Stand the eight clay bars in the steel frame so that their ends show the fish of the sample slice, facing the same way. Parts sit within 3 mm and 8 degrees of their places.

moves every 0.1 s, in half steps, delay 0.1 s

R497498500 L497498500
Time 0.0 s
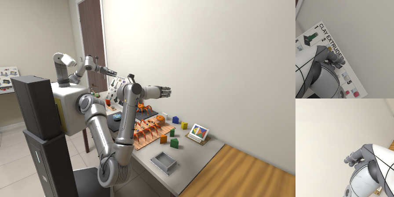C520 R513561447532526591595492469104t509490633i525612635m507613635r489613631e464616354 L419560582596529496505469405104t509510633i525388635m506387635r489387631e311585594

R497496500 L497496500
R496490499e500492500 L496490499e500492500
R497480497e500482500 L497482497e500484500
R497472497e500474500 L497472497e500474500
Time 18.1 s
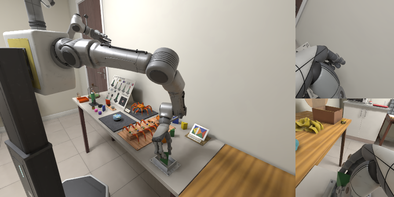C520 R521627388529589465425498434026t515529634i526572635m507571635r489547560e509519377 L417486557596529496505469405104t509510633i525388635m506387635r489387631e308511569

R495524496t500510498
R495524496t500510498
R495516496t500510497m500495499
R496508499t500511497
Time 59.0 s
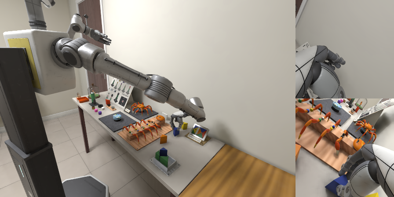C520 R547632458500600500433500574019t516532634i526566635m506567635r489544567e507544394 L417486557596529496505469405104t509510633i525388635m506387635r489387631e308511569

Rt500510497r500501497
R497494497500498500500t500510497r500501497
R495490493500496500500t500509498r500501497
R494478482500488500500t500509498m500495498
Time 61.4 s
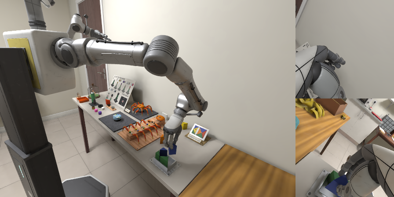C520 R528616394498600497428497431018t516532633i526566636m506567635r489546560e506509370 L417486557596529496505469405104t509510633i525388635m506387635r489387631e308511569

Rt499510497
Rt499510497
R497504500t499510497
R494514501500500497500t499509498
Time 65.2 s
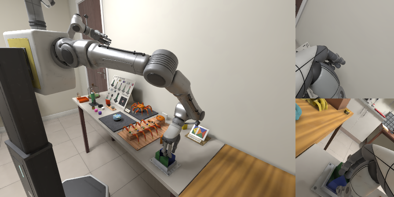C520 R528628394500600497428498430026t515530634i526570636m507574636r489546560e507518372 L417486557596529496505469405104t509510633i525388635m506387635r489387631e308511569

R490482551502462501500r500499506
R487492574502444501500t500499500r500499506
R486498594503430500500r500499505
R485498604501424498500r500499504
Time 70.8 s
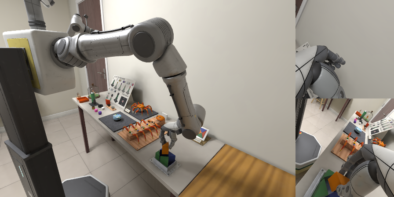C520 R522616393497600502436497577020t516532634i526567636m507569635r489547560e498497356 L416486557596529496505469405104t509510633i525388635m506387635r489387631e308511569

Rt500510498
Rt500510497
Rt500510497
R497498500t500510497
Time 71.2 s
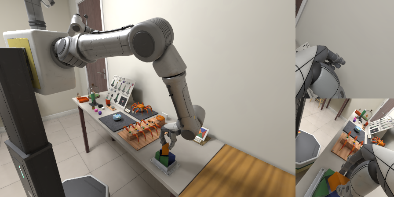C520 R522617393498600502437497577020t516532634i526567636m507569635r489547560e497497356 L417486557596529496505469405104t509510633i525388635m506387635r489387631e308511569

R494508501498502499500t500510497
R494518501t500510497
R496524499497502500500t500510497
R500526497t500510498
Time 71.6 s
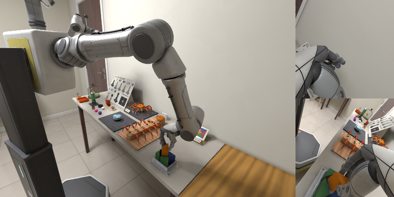C520 R522619393498600501437498578020t516532634i526567636m507569635r489547560e497499355 L417486557596529496505469405104t509510633i525388635m506387635r489387631e308511569

R500528497t500510498
R499528494t500510498
R500526497t500510497
R500520497t500510497
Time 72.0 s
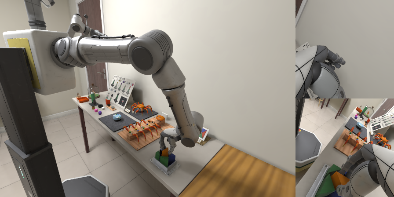C520 R522625393498600500438499578020t516532634i526567636m507569635r489547560e497506354 L417486557596529496505469405104t509510633i525388635m506387635r489387631e308511569

R500516497t500510497
R497512497t500510497
R498508499t500510498
R498504499t500510498
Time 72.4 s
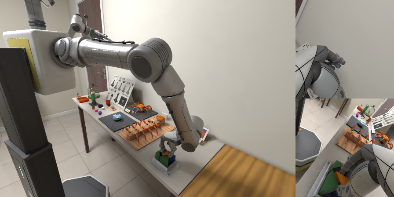C520 R522630393498600500438499578020t516532634i526567636m507569635r489547560e497511353 L417486557596529496505469405104t509510633i525388635m506387635r489387631e308511569

R497502500t500510498
Rt500510497
R497500500t500510497
Rt500510497
Rt500508498i500496498
Rt500503500i500498500m500499500
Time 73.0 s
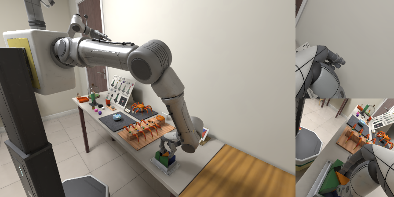C520 R523630392498600500438499578020t516532634i526567635m507569635r489547560e497512353 L417486557596529496505469405104t509510633i525388635m506387635r489387631e308511569

Rt500499500i500501500m500501500
R497498500
Ri500501500m500501500
Rt500499500i500501500m500501500
Rt500497500i500503500m500503500
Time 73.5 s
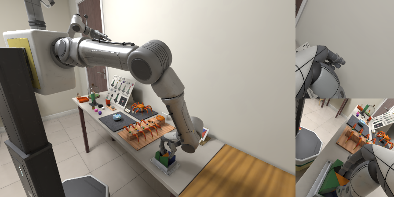C520 R523630393498600500438499578023t515530634i526569636m507570635r489547560e497512353 L417486557596529496505469405104t509510633i525388635m506387635r489387631e308511569

Rt499497500i500504500m500504500
Rm500503500
Ri500503500r500499503
Rt500501500r500499505
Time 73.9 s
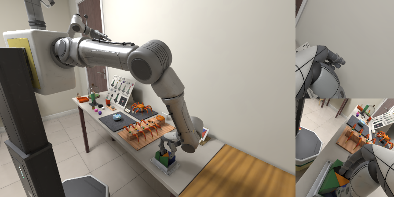C520 R523630393498600500438499578030t515527634i526572636m507573635r489547560e497512353 L417486557596529496505469405104t509510633i525388635m506387635r489387631e308511569

Rr500499506
Rr500499506
Rr500499505
Rr500498504
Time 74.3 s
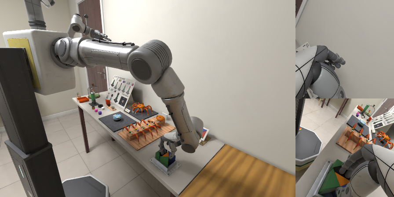C520 R523630393498600500438499578030t515528634i526574636m507574635r489545568e497512353 L417486557596529496505469405104t509510633i525388635m506387635r489387631e308511569

Rr500498503
hold
R497496497
R497488500
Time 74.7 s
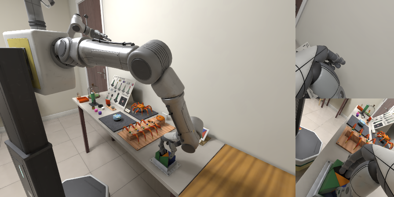C520 R523630393498600500438499578030t515528634i526574636m507574635r489543571e497512353 L417486557596529496505469405104t509510633i525388635m506387635r489387631e308511569

R501478506501502498500t500499500i500501500m500501500
R509472520501510498500
R518474538500518500500
R531484564500526500500t500499500
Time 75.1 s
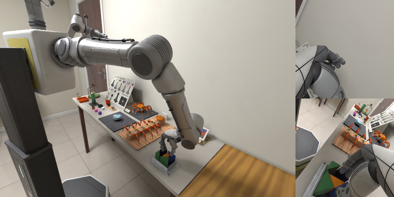C520 R524626395498600500441499581031t515527634i526575636m507575635r489543571e497509354 L417486557596529496505469405104t509510633i525388635m506387635r489387631e308511569

R541492582500534500500
R546498593500540500500
R549498596500540497500
R549498596500540497500
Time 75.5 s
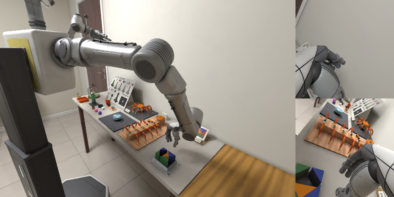C520 R533625413498600500463499593032t515527634i526575636m507575635r489543571e499511357 L417486557596529496505469405104t509510633i525388635m506387635r489387631e308511569

R547498597500542497500
R547496597501542498500
R547496597501542498500
R549498596500540497500
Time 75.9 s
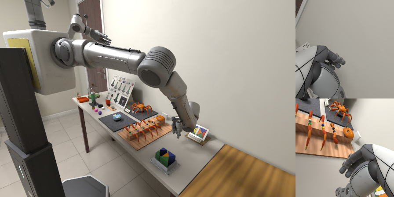C520 R543625433498600500491500600032t515527634i526575636m507575635r489543571e502517363 L417486557596529496505469405104t509510633i525388635m506387635r489387631e308511569

R547498597500540497500
R547496597500540497500
R547496597500542497500
R549498596500542497500
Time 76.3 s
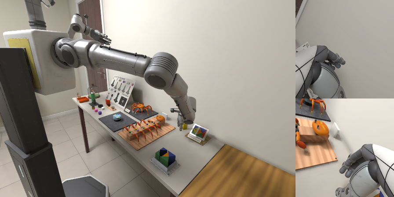C520 R555625455499600500524501597032t515527634i526575636m507575635r489543571e509522378 L417486557596529496505469405104t509510633i525388635m506387635r489387631e308511569

R547498595500540497500
R543498586500536497500
R535500572500530497500
R522506546500520497500
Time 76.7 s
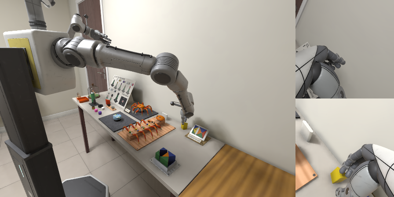C520 R564626473499600500548501588032t515527634i526575636m507575635r489543571e513522395 L417486557596529496505469405104t509510633i525388635m506387635r489387631e308511569

R510510523500510497500
R502508507
hold
hold
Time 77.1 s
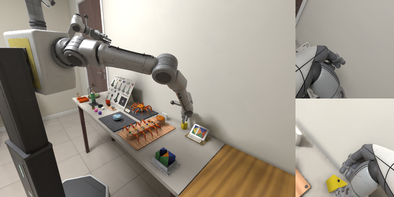C520 R566628476500600500552500586032t515527634i526575636m507575635r489543571e514524399 L417486557596529496505469405104t509510633i525388635m506387635r489387631e308511569

hold
R497504500
R497512500500502500500
R497518497
R497516497t500502500i500497500m500498500
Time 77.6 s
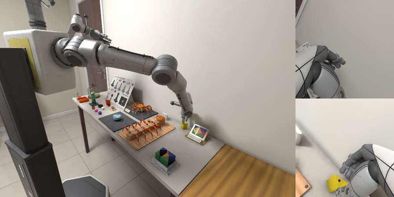C520 R566630477500600500552500585032t515527634i526575636m507575635r489543571e513526400 L416486557596529496505469405104t509510633i525388635m506387635r489387631e308511569

R497512497t501505500i500494500m500495500
R497508500i500494500m500495500
Rt501504500i500494500m500495500
Rt501503500m500496500
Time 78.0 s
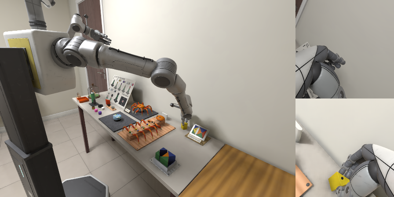C520 R566632476500600500552500585024t515530634i526570636m507571635r489543571e513528400 L417486557596529496505469405104t509510633i525388635m506387635r489387631e308511569

Rt500501499i499498499m500499499
Rt500506498i499497498m500498498r500501498
Rt501511497i499495498m499496498r500500497
R495488496500494500500t501511498r500500497
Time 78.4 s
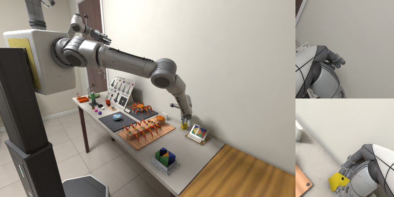C520 R566633476500600500552500585021t515531634i526568635m507569635r489543571e513528400 L417486557596529496505469405104t509510633i525388635m506387635r489387631e308511569

R490476490498484499500t501510498r500500497
R482450475500460500500t500510498i499494499m500495499r500500497
R471428459500436500500t500510497m500495498r500500497
R466422444500414500500t500510497r500500497
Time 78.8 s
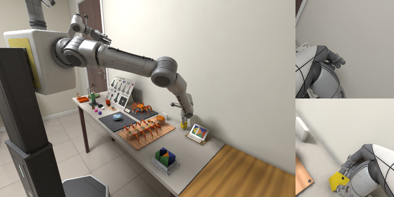C520 R564626473500600499535501594020t516532634i526568636m507569635r489544566e513524393 L417486557596529496505469405104t509510633i525388635m506387635r489387631e308511569

R459432439502402501500t500510497r500501497
R456456436500396503500t500510497r500501497
R457480435500396503500t500510497r500501497
R457494435497394503500t500510497r500501498
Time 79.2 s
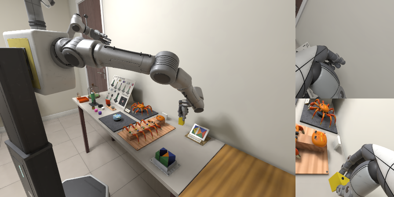C520 R557615462501600500476500597020t516532634i526567636m507568635r489544563e512521389 L416486556596529496505469405104t509510633i525388635m506387635r489387631e308511569

R456498436497394503500t500510497r500501499
R456496436497394503500t500510497r500502499
R455496435497396503500t500510498
R455496435497394503500t500510498
